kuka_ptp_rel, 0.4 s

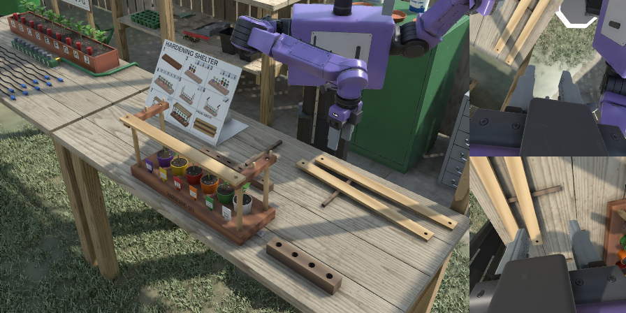R joints 113 14 72 85 -35 -100 44, 496 -4 233, -2 -3 -100, 79 -61 0, 58. L joints 155 31 82 90 29 -149 30, 311 99 562, 0 0 -100, -99 17 0, 36. Torso joints 814. Base. Camera 1683 -158 1008, -81 -10 -58, -12 99 -1

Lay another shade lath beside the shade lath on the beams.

R: PTP_REL {A1 -1.43, A2 -10.57, A3 0.33, A4 -8.86, A5 1.87, A6 -0.50, A7 2.33}
L: PTP_REL {A1 -0.02, A2 -0.18, A3 -0.01, A4 -0.15, A5 0.01, A6 -0.01, A7 0.01}
